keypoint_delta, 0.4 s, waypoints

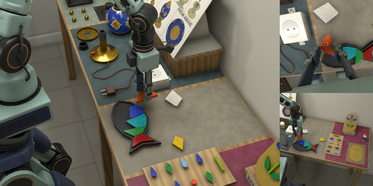R 13 892 945, 1 100 1, 43 0 -90, 41. Camera 959, 0 69 72, 100 0 0

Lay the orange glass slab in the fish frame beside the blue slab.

R432506481501499489494499507
